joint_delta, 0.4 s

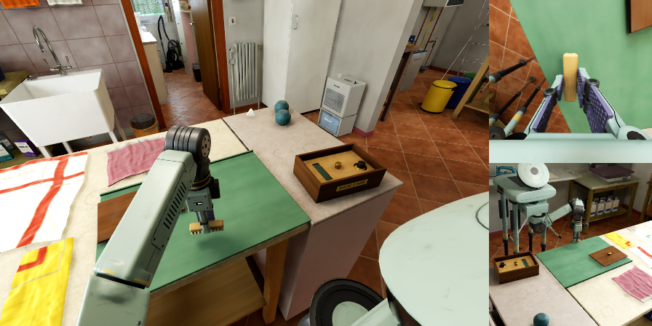R joints -84 112 62 114 57 105 -111, 574 123 89, 0 1 -100, 95 -33 -1, 23. Torso joints 606. Base. Camera 204 181 567, 71 -34 -62, -45 -89 -3

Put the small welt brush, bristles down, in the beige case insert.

R637519477504470499574495 T499 B500500500
